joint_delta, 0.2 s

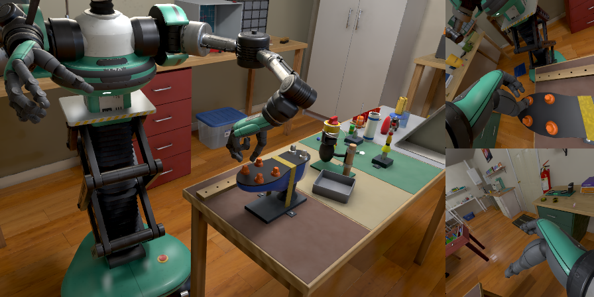R joints 61 64 -35 133 -141 78 -60, 527 -188 408, 63 56 -54, 70 -72 6, 96, tips 15 -12 123, 21 106 124, 4 106 125, -13 107 122, -28 104 102. L joints 96 34 -94 57 125 -104 -115, 518 208 190, -1 0 -100, 78 62 -1, 15, tips 22 -32 124, 23 -64 125, 5 -60 124, -10 -42 57, -22 -41 52. Torso joints 267. Base. Camera 1136 -254 614, -75 47 -46, 51 86 5

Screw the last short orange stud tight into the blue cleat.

R500500500500500501500500 L504554522558519563629533t494518501i501483500m501480502r500502505l501502504 B500500500
